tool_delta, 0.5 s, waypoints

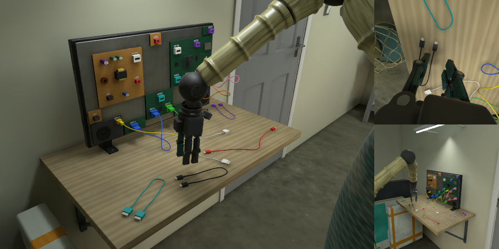R 7 509 793, -6 100 -2, -38 -1 92, 40. Camera 589, 1 45 89, 100 -1 0

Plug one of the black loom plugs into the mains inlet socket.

R507486532500501499500
